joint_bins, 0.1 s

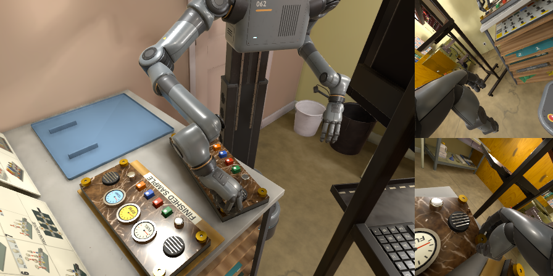R joints 25 55 -32 85 80 -52 -36, 602 -317 929, 0 -2 -100, 67 75 -1, 17, tips 15 30 123, 25 65 125, 6 62 123, -13 40 59. L joints -52 17 -9 132 32 -46 -37, 251 250 842, 0 0 -100, -87 50 0, 80, tips 17 2 123, 28 -94 124, 6 -95 125, -17 -96 121. Torso joints 798. Base. Camera 1065 -492 1533, -77 20 -60, 24 97 1

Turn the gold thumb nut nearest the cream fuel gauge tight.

118 123 130 138 85 130 184 7 128 126 128 128 128 128 128 128 128 128 128 128 128 128 128 128 128 128 128 213 128 128 128 128 128 128 128 128 128 128 128 128 128 128 128 128
